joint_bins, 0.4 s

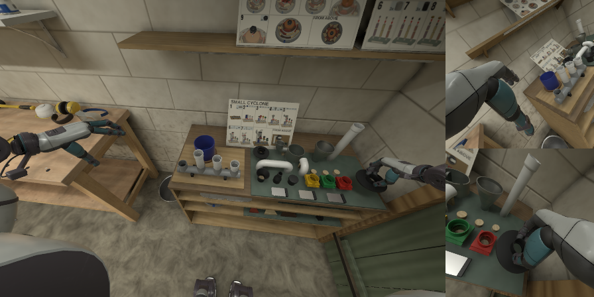R joints 17 89 -36 96 65 -26 30, 553 -667 132, 1 -1 -100, 99 -11 1, 38, tips 21 30 153, 30 89 155, 5 87 154. L joints -13 41 46 126 87 -69 -29, 444 482 335, 36 -20 -91, -79 45 -41, 119, tips 21 14 152, 30 -130 154, 6 -130 154. Torso joints 557. Base. Camera 121 8 754, 65 7 -75, 11 -99 0

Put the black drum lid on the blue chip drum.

139 122 139 161 105 94 148 50 128 128 128 128 128 128 128 129 128 128 128 128 128 128 128 128 255 128 128 128 128 128 128 128 128 128 128 128 128 128
